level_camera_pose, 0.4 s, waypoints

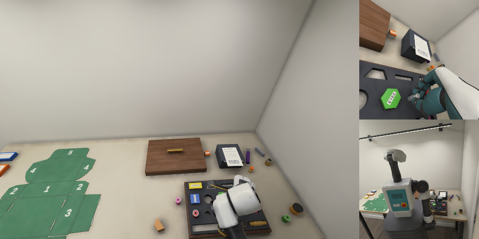R 238 636 283, 10 100 0, 44 -4 90, 4, tips 16 36 124, 23 55 125, 6 54 125, -10 43 56, -22 42 51. Base. Camera 706, 0 63 77, 100 0 0
R559659321510600500544496590004t500500500i500500500m500500500r500500500l500500500 B500500500

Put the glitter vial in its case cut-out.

R560660321510600500544496590000t498508498i499498499m500494497l501500500
